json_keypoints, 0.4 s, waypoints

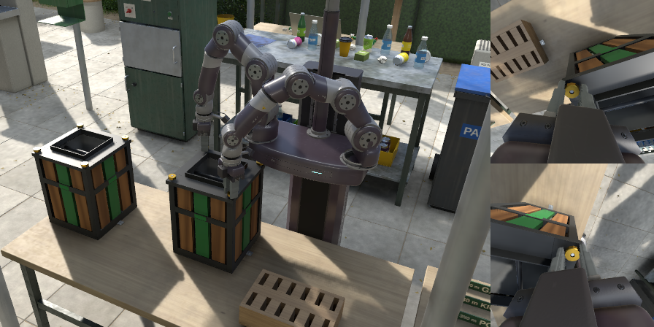R 59 -438 374, 0 0 -100, -89 -45 0, 28. L 302 -188 374, 1 -1 -100, -49 -87 0, 28. Base. Camera 1524 463 1323, -77 -38 -51, -45 89 2
{"right": {"points": [59.8, -437.9, 493.5, 81.1, -426.9, 373.5, 37.9, -449.0, 373.6]}, "left": {"points": [301.3, -186.7, 493.8, 290.1, -208.6, 373.8, 314.1, -166.4, 373.7]}, "base": [0.0, 0.0, 0.000]}

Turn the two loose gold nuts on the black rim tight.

{"right": {"points": [59.2, -437.2, 492.5, 69.4, -441.2, 372.6, 49.7, -432.6, 372.5]}, "left": {"points": [299.6, -184.5, 493.0, 289.5, -186.4, 372.9, 310.7, -182.9, 373.0]}, "base": [-0.1, 0.0, 0.000]}
